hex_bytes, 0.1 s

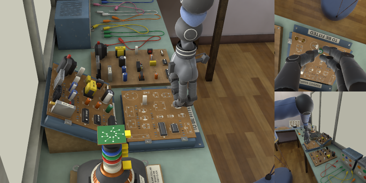R 157 745 869, 0 100 1, 34 1 -94, 5, tips 0 -16 176, 15 15 178, -15 8 177. Base. Camera 1591, 2 64 77, 100 -3 0

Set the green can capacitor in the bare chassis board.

80A85C83980B803849FFF800800800800800800800800800800800800
